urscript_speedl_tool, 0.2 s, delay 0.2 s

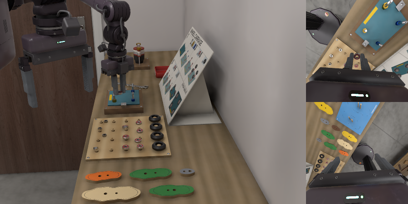R -187 259 661, 0 100 0, -77 0 -64, 110. L -133 473 1217, 0 100 0, 78 0 62, 21. Base. Camera 571, -1 39 92, 100 2 0

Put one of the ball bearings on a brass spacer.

speedl(in_tool([-0.002, -0.001, -0.001, 0.00, 0.00, 0.00]), a=5) # right
rq_move(0) # right
speedl(in_tool([0.117, 0.033, 0.034, 0.00, 0.00, 0.00]), a=5) # left
rq_move(221) # left
set_base([0.000, 0.000, 0.00])
